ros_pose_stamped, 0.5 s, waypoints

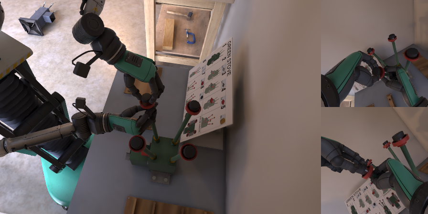R 455 222 343, 29 96 -2, 94 -28 17, 0, tips 16 45 122, 24 50 126, 5 42 119, -10 43 56, -22 42 51. L 439 209 401, 17 -7 -98, -91 -40 -13, 20, tips 15 -29 124, 24 -65 125, 7 -65 125, -10 -43 56, -22 -42 51. Base. Camera 633 -29 883, -26 42 -87, 84 55 2
right_pose: {position: {x: 0.4550, y: 0.2218, z: 0.3430}, orientation: {x: -0.533, y: -0.474, z: -0.596, w: 0.368}}
right_gripper: {position: 0.0000}
right_thumb: {thumb_x: 0.0159, thumb_y: 0.0448, thumb_z: 0.1222}
right_index: {index_x: 0.0242, index_y: 0.0504, index_z: 0.1256}
right_middle: {middle_x: 0.0049, middle_y: 0.0416, middle_z: 0.1185}
right_ring: {ring_x: -0.0101, ring_y: 0.0430, ring_z: 0.0558}
right_little: {little_x: -0.0218, little_y: 0.0418, little_z: 0.0507}
left_pose: {position: {x: 0.4386, y: 0.2090, z: 0.4006}, orientation: {x: -0.830, y: 0.550, z: -0.091, w: 0.021}}
left_gripper: {position: 0.0203}
left_thumb: {thumb_x: 0.0154, thumb_y: -0.0295, thumb_z: 0.1237}
left_index: {index_x: 0.0240, index_y: -0.0645, index_z: 0.1250}
left_middle: {middle_x: 0.0068, middle_y: -0.0651, middle_z: 0.1245}
left_ring: {ring_x: -0.0100, ring_y: -0.0431, ring_z: 0.0557}
left_little: {little_x: -0.0218, little_y: -0.0416, little_z: 0.0508}
base: {forward: 0.0000, left: 0.0000, turn_left: 0.000}

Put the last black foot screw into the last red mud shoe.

right_pose: {position: {x: 0.4530, y: 0.2132, z: 0.3425}, orientation: {x: -0.534, y: -0.469, z: -0.603, w: 0.362}}
right_gripper: {position: 0.0001}
right_thumb: {thumb_x: 0.0208, thumb_y: 0.0795, thumb_z: 0.1003}
right_index: {index_x: 0.0172, index_y: 0.0275, index_z: 0.1142}
right_middle: {middle_x: 0.0050, middle_y: 0.0359, middle_z: 0.1138}
right_ring: {ring_x: -0.0102, ring_y: 0.0437, ring_z: 0.0552}
right_little: {little_x: -0.0214, little_y: 0.0418, little_z: 0.0507}
left_pose: {position: {x: 0.4378, y: 0.2094, z: 0.4010}, orientation: {x: -0.538, y: 0.837, z: -0.075, w: 0.062}}
left_gripper: {position: 0.0050}
left_thumb: {thumb_x: 0.0194, thumb_y: -0.0665, thumb_z: 0.1067}
left_index: {index_x: 0.0212, index_y: -0.0460, index_z: 0.1182}
left_middle: {middle_x: 0.0056, middle_y: -0.0486, middle_z: 0.1177}
left_ring: {ring_x: -0.0101, ring_y: -0.0433, ring_z: 0.0556}
left_little: {little_x: -0.0210, little_y: -0.0408, little_z: 0.0516}
